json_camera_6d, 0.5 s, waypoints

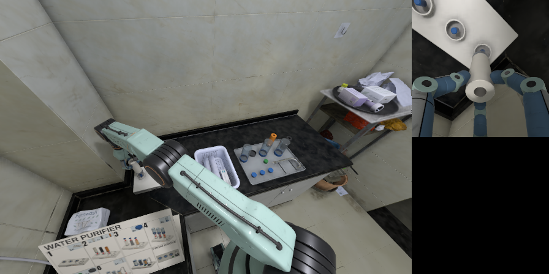R -397 138 743, -2 66 75, -90 31 -30, 31, tips 0 -24 146, 21 12 146, -20 11 146. Base. Head -16 48. Camera 827, 0 -67 -74
{"arm": {"position": [-0.397, 0.138, 0.743], "rotation": [0.430, 0.683, -0.590, -0.902, 0.309, -0.301], "gripper": 0.031, "thumb": [0.000, -0.024, 0.146], "index": [0.021, 0.012, 0.146], "middle": [-0.020, 0.011, 0.146]}, "base": [0.000, 0.000, 0.000], "head": [-0.274, 0.832]}

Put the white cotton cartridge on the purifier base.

{"arm": {"position": [-0.396, 0.164, 0.760], "rotation": [0.430, 0.684, -0.589, -0.902, 0.309, -0.301], "gripper": 0.017, "thumb": [0.000, -0.011, 0.141], "index": [0.004, 0.002, 0.138], "middle": [-0.003, 0.002, 0.137]}, "base": [0.000, 0.000, 0.000], "head": [-0.275, 0.832]}
